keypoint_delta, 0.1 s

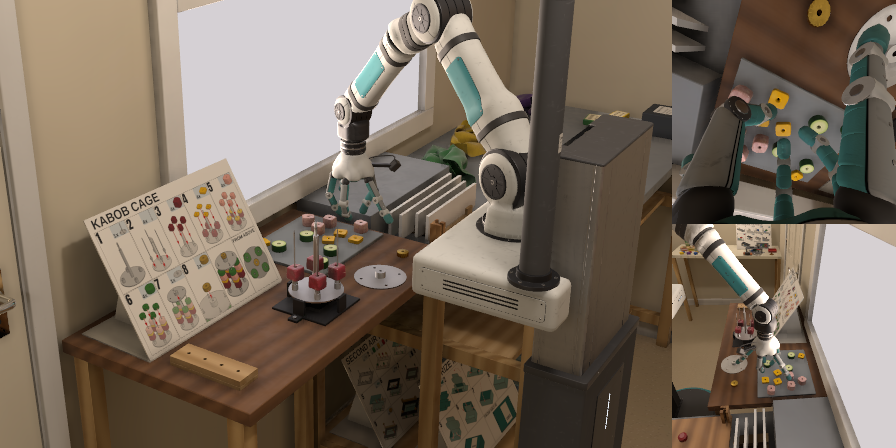R 41 964 2251, 0 100 -1, -86 0 -50, 37, tips 0 -27 147, 105 -34 136, 16 21 147, -16 21 147, -113 -36 129. Base. Camera 1918, 0 41 91, 100 0 0

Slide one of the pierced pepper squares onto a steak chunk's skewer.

R507516505503500506496501501t500500500i504498496m500499500r500500500l500500500 B500500500
